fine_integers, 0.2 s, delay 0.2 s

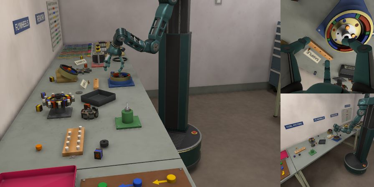R 406 -277 881, 10 -19 -98, 69 72 -7, 95, tips 0 -61 153, 46 27 153, -46 26 153. Base. Camera 1907 550 1321, -87 -36 -34, -38 93 -2
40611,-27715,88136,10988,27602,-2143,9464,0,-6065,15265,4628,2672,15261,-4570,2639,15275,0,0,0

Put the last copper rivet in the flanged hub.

42750,-31038,88940,13409,24314,-2332,6272,0,-4722,15266,3035,1730,15267,-2881,1699,15279,-1,0,1
